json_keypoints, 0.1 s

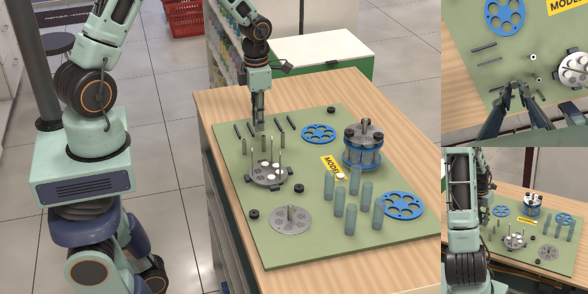R 456 160 72, 1 0 -100, -4 -100 0, 18. Base. Camera 148 -1032 832, 13 82 -56, 98 -20 -7
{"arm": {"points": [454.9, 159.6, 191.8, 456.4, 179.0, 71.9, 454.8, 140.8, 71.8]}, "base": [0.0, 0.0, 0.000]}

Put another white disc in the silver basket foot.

{"arm": {"points": [445.8, 118.3, 220.8, 447.0, 134.1, 100.9, 443.9, 103.7, 100.8]}, "base": [-0.1, 0.1, 0.000]}
